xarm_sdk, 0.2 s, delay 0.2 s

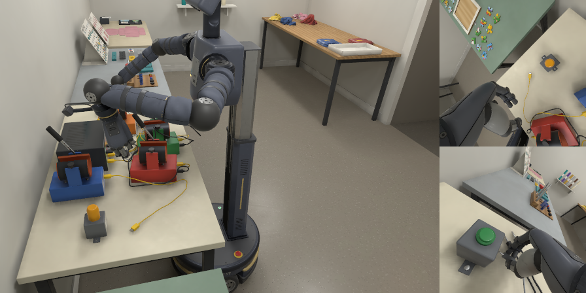R 485 -614 843, 9 -1 -100, -7 -100 1, 7, tips 15 35 124, 24 57 125, 7 57 125, -10 42 56, -22 42 51. L 441 372 1133, -24 -63 -74, 14 -78 61, 29, tips 15 -25 124, 23 -68 126, 6 -69 125, -10 -40 66, -22 -39 59. Base. Camera 395 1354 1711, -24 -82 -52, -96 26 4
right.set_servo_cartesian([485.1, -614.0, 842.8, 179.7, -5.5, -4.1])
right.set_gripper_position(59)
right.move_thumb(15.0, 35.5, 124.3)
right.move_index(23.9, 56.8, 125.2)
right.move_middle(7.0, 57.4, 124.8)
right.move_ring(-10.0, 42.2, 56.1)
right.move_little(-22.0, 41.7, 50.7)
left.set_servo_cartesian([440.6, 371.8, 1132.5, 140.4, 15.6, -2.6])
left.set_gripper_position(253)
left.move_thumb(14.6, -24.9, 124.3)
left.move_index(23.3, -68.4, 125.6)
left.move_middle(6.1, -68.6, 125.2)
left.move_ring(-9.8, -40.3, 65.8)
left.move_little(-21.6, -39.2, 59.2)
base.move(0.0, 0.0, 0.0)

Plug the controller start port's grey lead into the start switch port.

right.set_servo_cartesian([487.1, -615.6, 842.4, 179.9, -4.8, -1.9])
right.set_gripper_position(0)
right.move_thumb(16.8, 55.6, 116.3)
right.move_index(21.8, 46.8, 121.3)
right.move_middle(6.0, 48.3, 120.7)
right.move_ring(-10.5, 41.7, 56.7)
right.move_little(-21.7, 41.7, 50.6)
left.set_servo_cartesian([440.8, 372.2, 1132.2, 140.4, 15.6, -2.6])
left.set_gripper_position(257)
left.move_thumb(14.0, -24.3, 124.3)
left.move_index(23.3, -69.3, 125.6)
left.move_ring(-9.8, -40.4, 66.0)
left.move_little(-21.0, -39.0, 58.4)
